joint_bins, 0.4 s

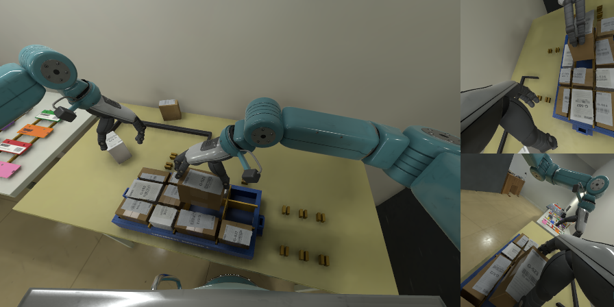R joints 72 22 -80 110 72 -55 9, 361 76 203, -11 13 -99, 21 97 10, 96, tips 15 -16 121, 21 108 124, 4 107 125. L joints 68 57 -57 99 81 -84 -14, 469 310 217, -22 26 -94, -60 72 34, 74, tips 15 -2 125, 21 -91 125, 4 -91 125. Torso joints 361. Base. Head 1 52. Camera 126 2 610, 62 1 -79, 2 -100 0

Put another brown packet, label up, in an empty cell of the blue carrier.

125 127 126 126 125 130 127 250 128 128 128 128 128 128 128 128 128 128 128 128 128 128 128 128 197 128 128 128 128 128 128 128 128 128 128 128 128 128 128 128
